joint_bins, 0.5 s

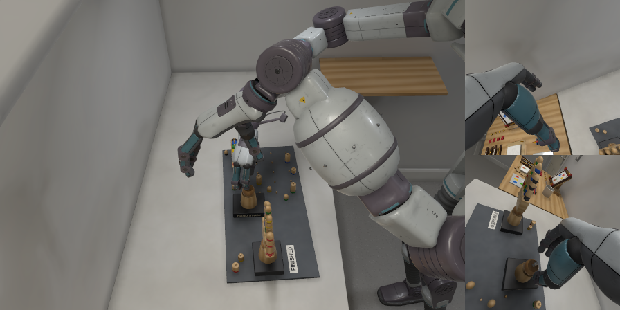R joints 72 45 -76 93 80 -48 -17, 715 -122 154, 2 1 -100, 52 85 2, 45, tips 21 25 153, 34 90 155, 9 91 154. L joints 87 33 -42 90 49 -101 35, 803 205 571, 0 0 -100, -100 0 0, 119, tips 22 14 152, 30 -130 154, 6 -130 154. Torso joints 555. Base. Camera 841 861 1215, -6 -72 -69, -99 14 -5

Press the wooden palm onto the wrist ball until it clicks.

130 119 142 87 192 87 8 93 128 128 128 128 128 128 128 127 128 128 128 128 129 128 128 128 255 128 128 128 128 128 128 128 128 128 128 128 128 128
